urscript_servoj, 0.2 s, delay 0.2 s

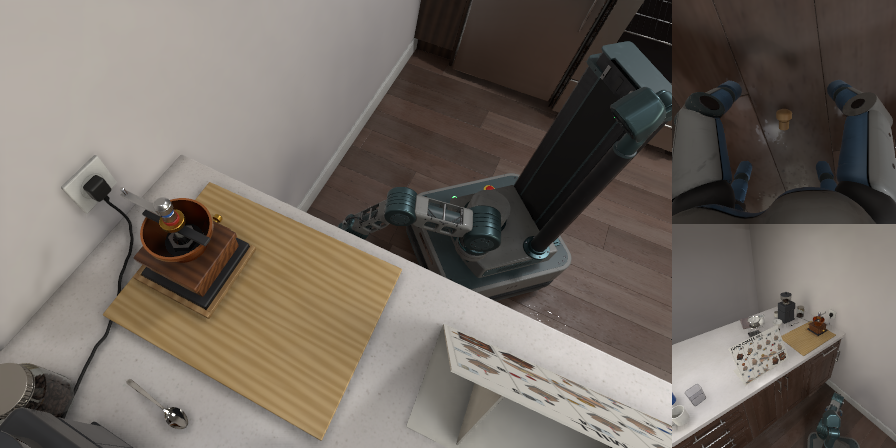R joints -46 71 71 81 0 28 167, 561 -63 86, 0 0 -100, -98 21 0, 149, tips 0 -83 158, 85 0 158, 0 84 158, -85 0 158. Torso joints 20. Base. Camera 790 640 1699, -13 -48 -87, -97 25 1
servoj([-0.7954, 1.2358, 1.2362, 1.4174, 0.0016, 0.4888, 2.9164])
rq_move(19)
set_thumb([0.000, -0.083, 0.158])
set_index([0.085, 0.000, 0.158])
set_middle([0.000, 0.084, 0.158])
set_ring([-0.085, 0.000, 0.158])
set_torso([0.020])
set_base([0.000, 0.000, 0.0000])

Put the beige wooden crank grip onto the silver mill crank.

servoj([-0.7977, 1.2410, 1.2849, 1.3710, 0.0016, 0.4862, 2.9134])
rq_move(70)
set_thumb([0.000, -0.066, 0.157])
set_index([0.067, 0.000, 0.157])
set_middle([0.000, 0.067, 0.157])
set_ring([-0.067, 0.000, 0.157])
